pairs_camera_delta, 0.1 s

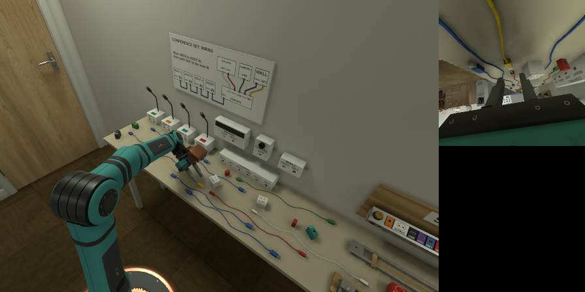R -109 159 1072, 55 83 12, 61 -50 62, 33. Base. Camera 880, 5 -76 -65

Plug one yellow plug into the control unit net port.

position x=+4 y=+12 z=+2 | base forward=+0 left=+0 turn_left=+0.0
